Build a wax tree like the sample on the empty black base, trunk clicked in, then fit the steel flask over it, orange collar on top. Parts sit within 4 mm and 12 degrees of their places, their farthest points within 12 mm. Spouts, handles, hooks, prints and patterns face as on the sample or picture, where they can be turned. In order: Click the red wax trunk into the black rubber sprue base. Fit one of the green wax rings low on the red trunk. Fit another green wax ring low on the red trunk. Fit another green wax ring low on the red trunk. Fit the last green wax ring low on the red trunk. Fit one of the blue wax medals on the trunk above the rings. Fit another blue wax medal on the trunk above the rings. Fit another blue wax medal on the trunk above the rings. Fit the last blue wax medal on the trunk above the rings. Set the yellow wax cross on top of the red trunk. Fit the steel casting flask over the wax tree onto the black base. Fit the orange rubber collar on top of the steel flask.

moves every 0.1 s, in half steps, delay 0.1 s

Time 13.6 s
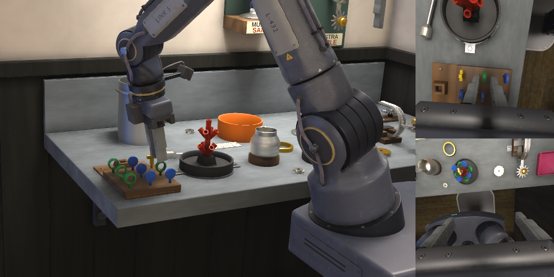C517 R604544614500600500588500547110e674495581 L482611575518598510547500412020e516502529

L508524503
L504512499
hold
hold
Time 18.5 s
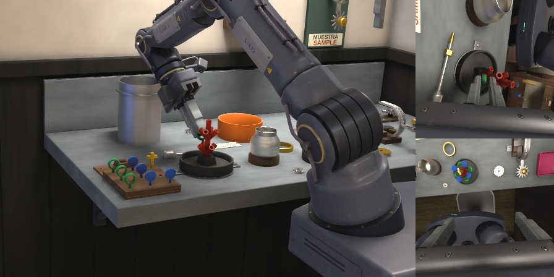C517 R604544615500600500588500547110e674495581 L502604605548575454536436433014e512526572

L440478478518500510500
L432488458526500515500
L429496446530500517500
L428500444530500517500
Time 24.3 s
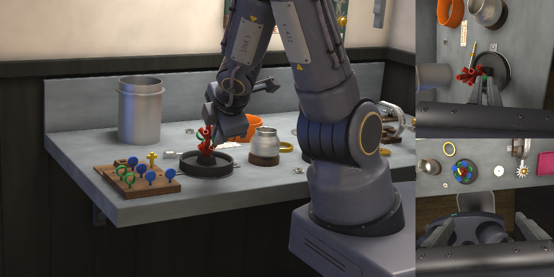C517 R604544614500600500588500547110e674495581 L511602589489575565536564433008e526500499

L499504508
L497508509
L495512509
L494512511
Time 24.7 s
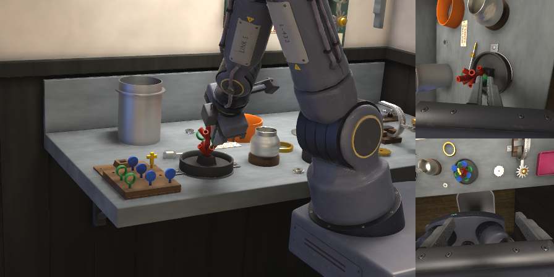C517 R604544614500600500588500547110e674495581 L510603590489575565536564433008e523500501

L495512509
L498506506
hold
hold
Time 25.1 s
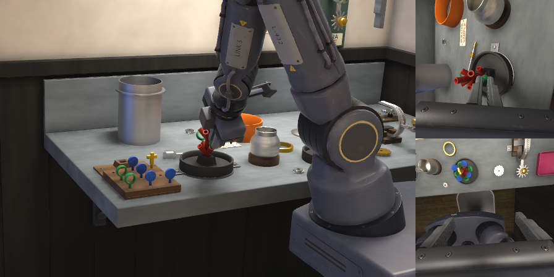C517 R604544614500600500588500547110e674495581 L510605591488575565536565433008e519502503

L499502502500500500510
L500500500500500500506
hold
hold
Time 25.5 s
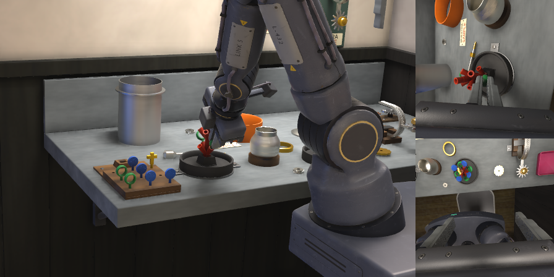C517 R604544614500600500588500547110e674495581 L510605591488575565536564432008e520501503

L503500499
hold
hold
hold
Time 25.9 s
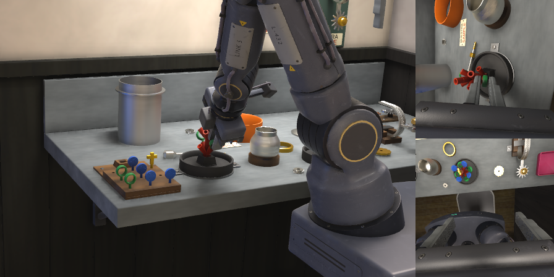C517 R604544615500600500588500547110e673495581 L510606592488575565536564432014e520502503

L502490494
L502484488
L503482484
L503484484
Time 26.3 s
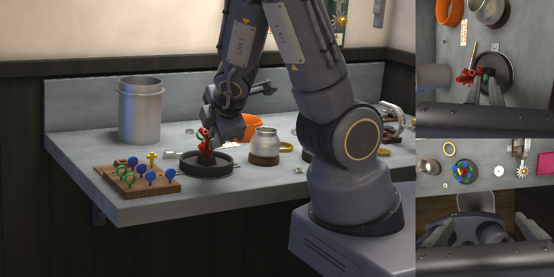C517 R603544615500600500588500547110e673495581 L510604590488575565536564432014e523500502

L494486481496500499500
L480488478493500496500e529492489
L472490476489500494500e521494488
L469490473487500494500e516496491
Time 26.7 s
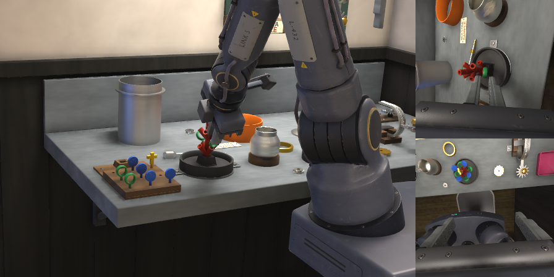C517 R604544614500600500588500547110e673495581 L508601587489577563537562431014e529498499

L452494467482500492500e514490513
L433500462475500487500
L424504462470500483500
L420504462468500483500
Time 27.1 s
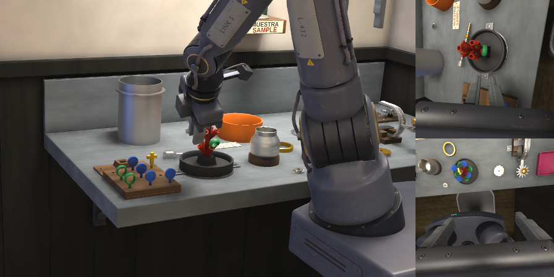C517 R604544614500600500588500547110e674495581 L497600580495585552541549423014e532496502

L419506464470500483500
L423508465470500483500
L424512464470500483500
L427514465471500486500
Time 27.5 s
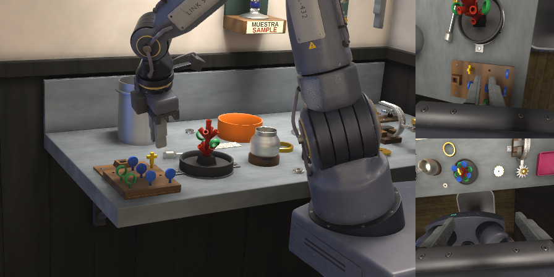C517 R604544615500600500588500547110e674495581 L480601572507595530546524414014e531495532

L438516471475498487500
L449518476480498491500
L469520485489500494500
L488520492494500498500
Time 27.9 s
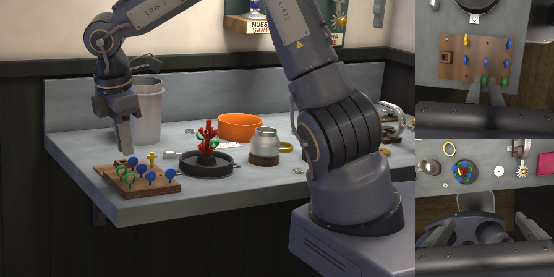C517 R603544615500600500588500547110e674495581 L465605566517598512547503412014e520504549

L499514497
hold
hold
hold
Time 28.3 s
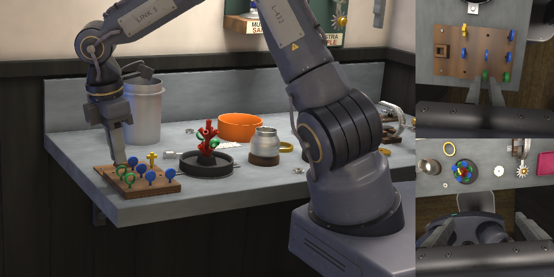C517 R603544614500600500588500547110e674495581 L464609565518598509547500412014e518507552

L504512499
L508528503500500500486
L508530503
L506522502
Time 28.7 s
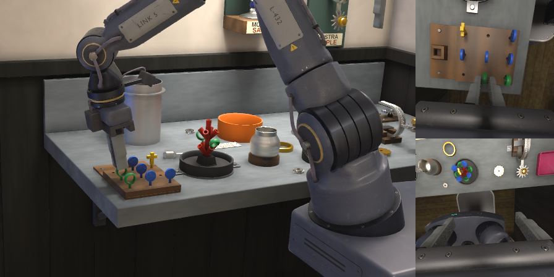C517 R603544615500600500588500547110e674495581 L464613565518598509547500412014e517508553

L504512499
L504506499
hold
hold
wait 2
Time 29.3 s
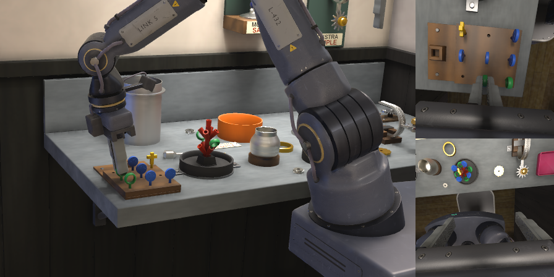C517 R604544615500600500588500547110e674495581 L465614566518598509547500412008e516509553

L504490499e506498502
L506474500502500501500e514490496
L518456510504494501500
L533448522508486503500
L539450528509476505500
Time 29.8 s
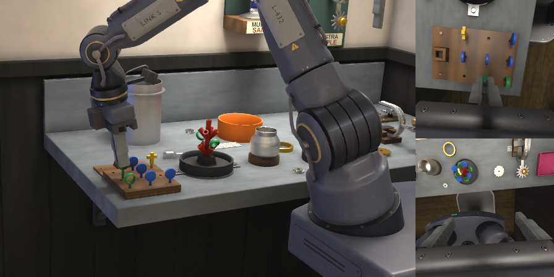C517 R603544615500600500588500547110e674495581 L466609567517598511549501413008e519506552

L543454529512468508500
L542460531511466510500
L544462532511466510500e558468452
L543466534511466510500e558474454
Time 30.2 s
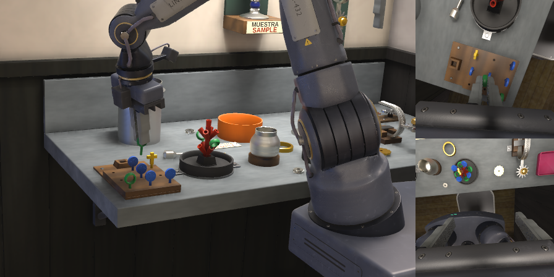C517 R604544614500600500588500547110e674495581 L475600573508597522566511426008e531497542

L545466534511466510500e560476455
L546470533509466511500e565482469
L547472535508466513500e579486491
L549472536506466513500
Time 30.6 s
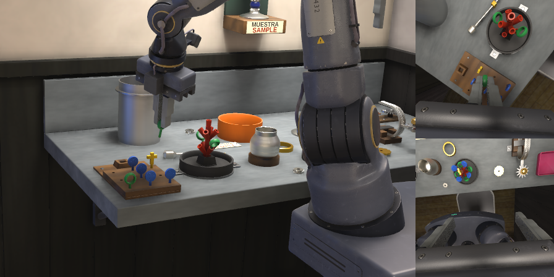C517 R603544615500600500588500547110e673495581 L484593580493595529582522447008e545492533

L550472534506466513500
L548478533506466515500
L548480533506466515500
L549484531506468515500
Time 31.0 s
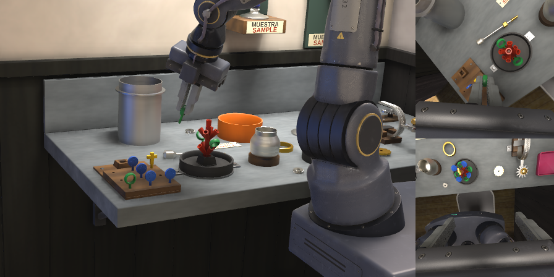C517 R604544615500600500588500547110e673495581 L494587588475592529590533471008e567492538

L549488531503468516500
L549490531501466515500
L549494531502466513500e620580556
L549500529500466513500e613594553
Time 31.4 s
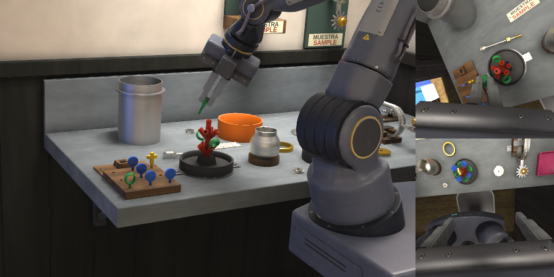C517 R604544615500600500588500547110e673495581 L505584595458588523589545495008e593502548

L551506530499466515500
L547518529497466514500
L540528524497466514500
L525540515497466514500
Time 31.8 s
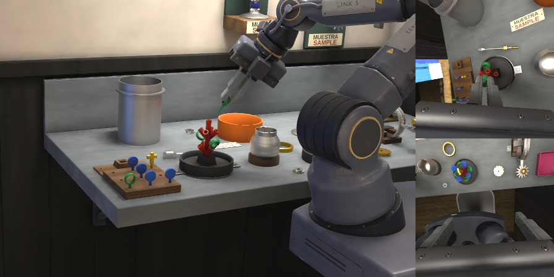C517 R604544615500600500588500547110e673495581 L516586602444582509582554517008e615524559

L511552506495468513500
L493554496496474511500
L481550487497480508500e502560537
L480538485499488504500
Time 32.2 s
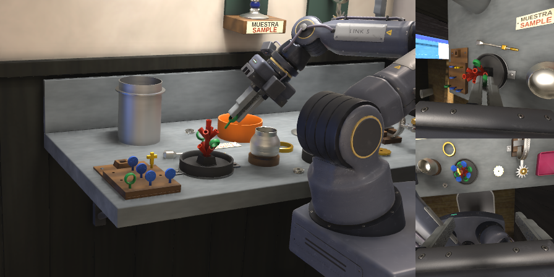C517 R604544615500600500588500547110e674495581 L518596605435576493570563533008e622544567

L485524489
L492510493
L496502494
hold
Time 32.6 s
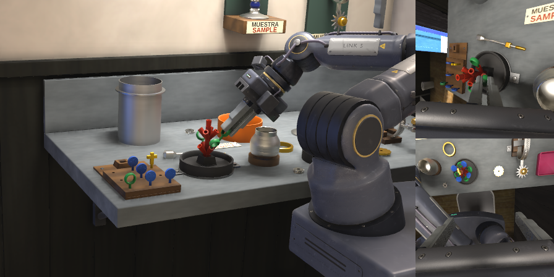C517 R604544615500600500588500547110e674495581 L515602603434575489567565536008e621549571

hold
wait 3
L497500497
hold
hold
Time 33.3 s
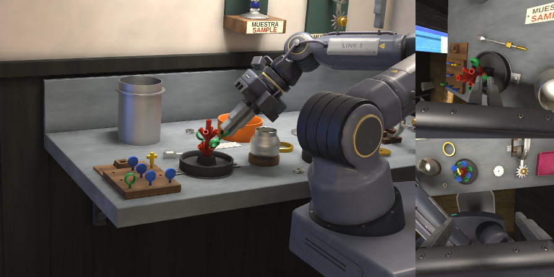C517 R604544615500600500588500547110e674495581 L515603602434575489567565536008e621549571

hold
L497502497
L493504496
L489510494
L488514492
L488514492
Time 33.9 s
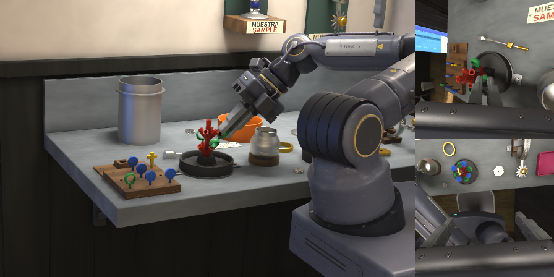C517 R604544615500600500588500547110e674495581 L514604602434575489567565536008e620549572

L490512492
hold
L493506496
hold
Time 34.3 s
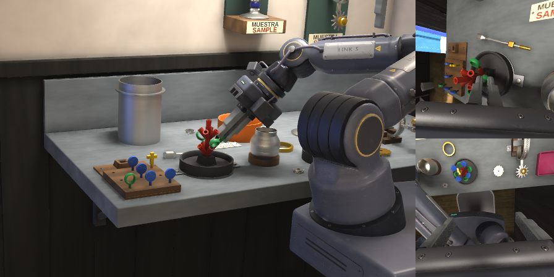C517 R604544615500600500588500547110e674495581 L512606601434574489567565536008e620549573

hold
L495504496500498500510
L499500497500498500506
hold
hold
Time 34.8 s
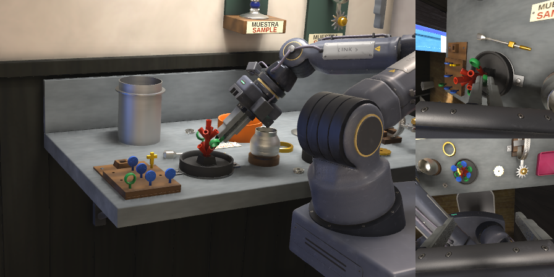C517 R604544615500600500588500547110e673495581 L512606601434574488567565536008e620549573

hold
hold
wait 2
L513484500
L525468500501502498500
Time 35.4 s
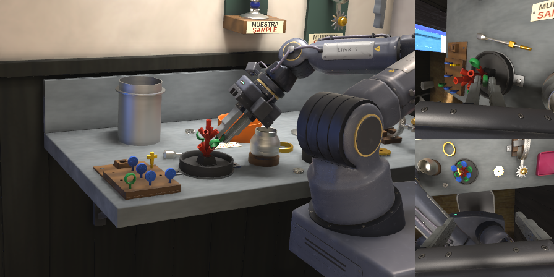C517 R604544615500600500588500547110e673495581 L512606601434575488567565536014e620549573

L525454494502512494500e512466464
L512450483503522491500
L494458475504528489500
L475474468505532487500
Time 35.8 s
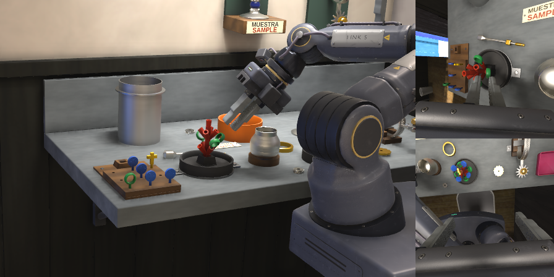C517 R604544615500600500588500547110e674495581 L517597600437577495572562531014e622541566

L465488465505532487500
L464492464505532487500
L462496464503534486500
L461500466501534485500
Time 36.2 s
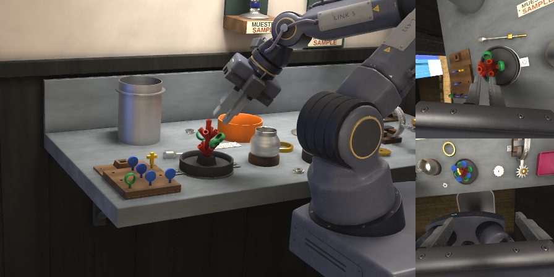C517 R604544615500600500588500547110e674495581 L510593593446583512584553514014e609517557

L463502466499532485500e386416449
L463502466499532485500e385432446
L464504464499534485500e381442441
L462506464498534487500e385458440
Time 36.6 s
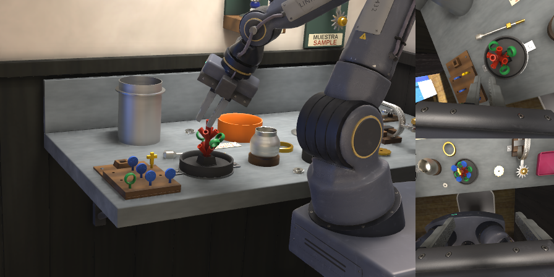C517 R604544615500600500588500547110e674495581 L502593586461589524590542492014e584498545

L462506464496534486500
L464506464496534486500
L465508465496532488500
L464510464494532487500
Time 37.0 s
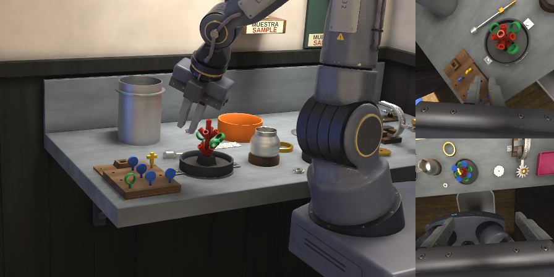C517 R604544615500600500588500547110e674495581 L494595579478593530589532467014e559491532

L462510464492534487500
L464510464491532489500e426510477
L466510463491530489500e444512504
L465510465491530489500e456512529
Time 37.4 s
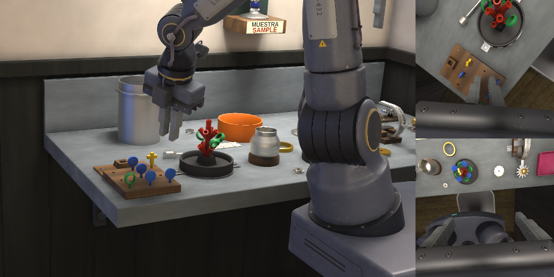C517 R603544614500600500588500547110e674495581 L485598571495596528580521444014e541492524

L464512464491532490500e459516547
L464516462491532490500e459518554
L464518462491532490500e458524555
L466518463488530492500
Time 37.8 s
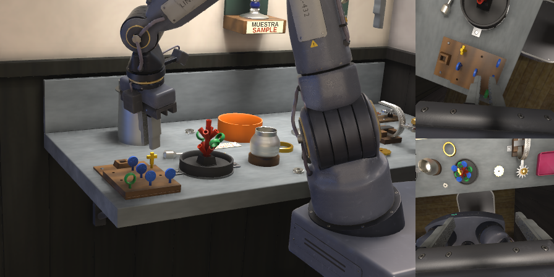C517 R603544615500600500588500547110e674495581 L478600564509597521566510425014e531495533

L468520464489526494500
L471522467491522495500
L481522476495514496500
L491522489
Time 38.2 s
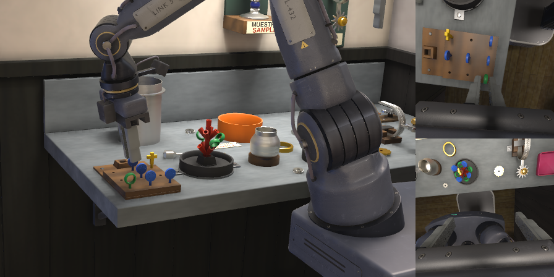C517 R603544615500600500588500547110e674495581 L470605556518598511549501413014e522501542

L497516495
hold
hold
hold
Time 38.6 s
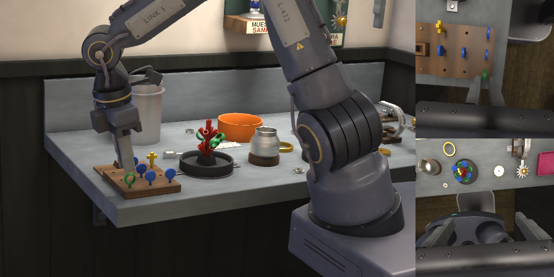C517 R603544614500600500588500547110e674495581 L469609555519598510547500412014e519503544

hold
hold
L502496501
L504496501
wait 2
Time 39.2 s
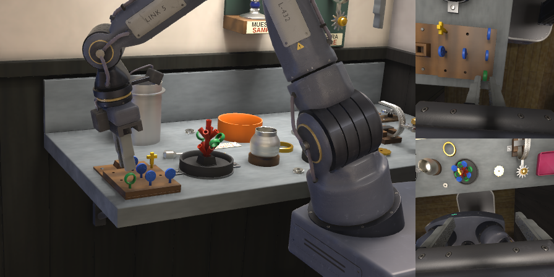C517 R603544615500600500588500547110e674495581 L469608555519598510547500412014e520503544

hold
L504514499
L508530501500502500486
L508532503
L508524503
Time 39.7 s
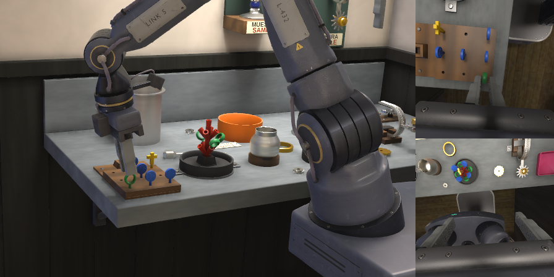C517 R603544615500600500588500547110e674495581 L470612555519598510547500412014e519504545

L504512499
hold
hold
hold
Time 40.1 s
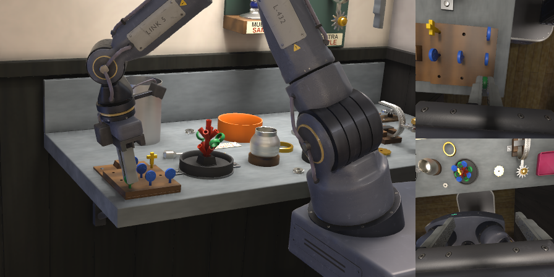C517 R603544615500600500588500547110e674495581 L470615556519598510547500412008e517505546

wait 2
L503484499e510494501
L503468499499498502500
L505462504496490499500
L508464507493482496500
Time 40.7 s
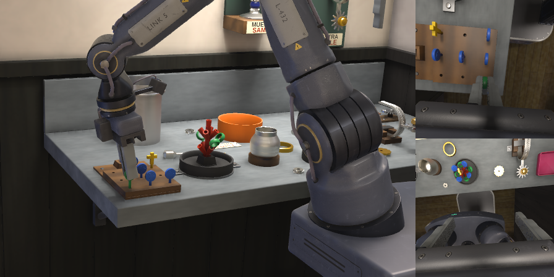C517 R603544615500600500588500547110e674495581 L470612556518598509547500412008e519504546

L513468513492474493500
L516474516490470492500
L517480518488468492500
L520484522489466490500e512506532
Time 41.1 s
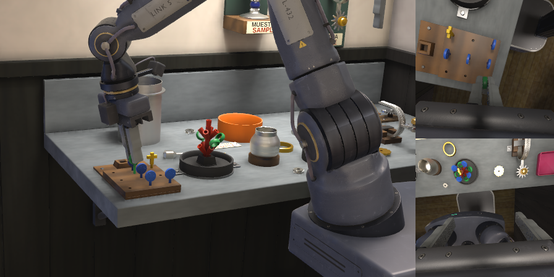C517 R603544615500600500588500547110e673495581 L472605559521598507562492422008e523502547

L521488524489466488500
L521488526491466489500
L521490524491468489500
L523492525492466487500
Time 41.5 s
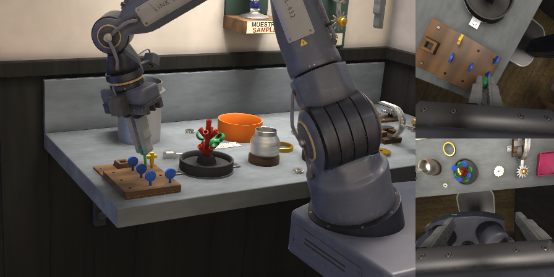C517 R603544615500600500588500547110e674495581 L476602564527596505579481441008e526503553

L521494526494466485500
L520494528496466486500
L522494529496466486500e504508520
L523494527496468486500
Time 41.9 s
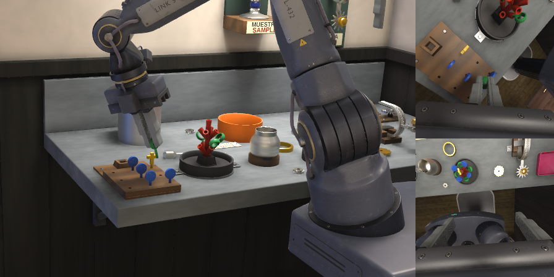C517 R603544615500600500588500547110e674495581 L481601570535593508588470465008e526505556

L523496527496468486500
L522496529496466486500
L522496529499466485500
L522496529501468485500
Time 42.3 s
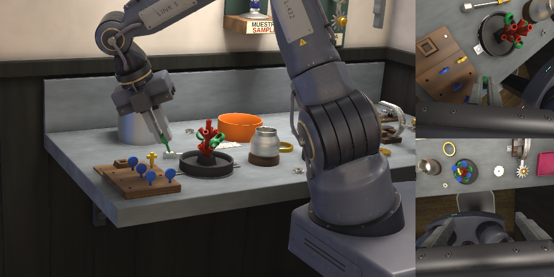C517 R603544615500600500588500547110e674495581 L485600576542589515591459489008e527506560

L520498528501468485500e501504509
L522498529501468485500e503504510
L519498530503466486500e503502503
L519500530505466485500e503498499
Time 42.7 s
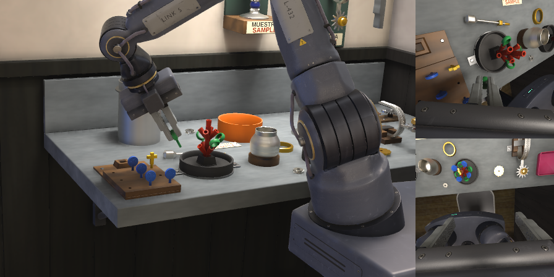C517 R603544615500600500588500547110e674495581 L490600583547584526585449511008e527507561

L520500528505468487500e503498499
L519502525505468487500e504496499
L518504523506472489500
L518506521505478491500
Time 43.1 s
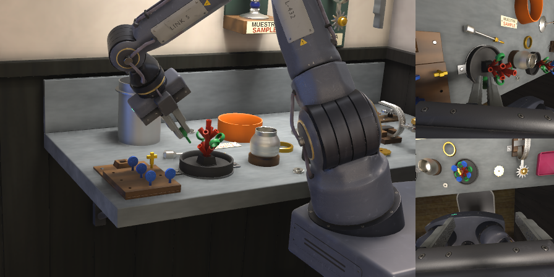C517 R604544615500600500588500547110e674495581 L494601590547578541574440530008e528506561

L518510517502488494500
L516514510501496498500
L511510504
L504502499
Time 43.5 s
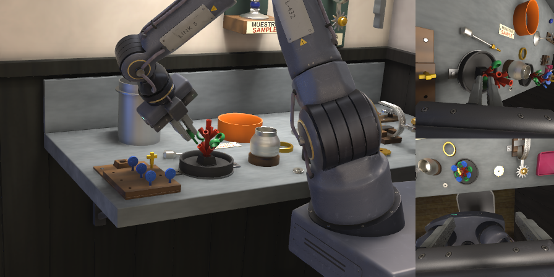C517 R604544615500600500588500547110e674495581 L497603594546575547568436536008e528506561

hold
hold
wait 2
L504500501
L507504504
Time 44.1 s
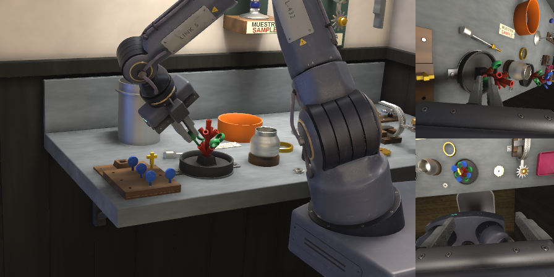C517 R604544615500600500588500547110e674495581 L498604594546575547568436536008e528506561

L511510506
L511514506
L511512504
L511512504
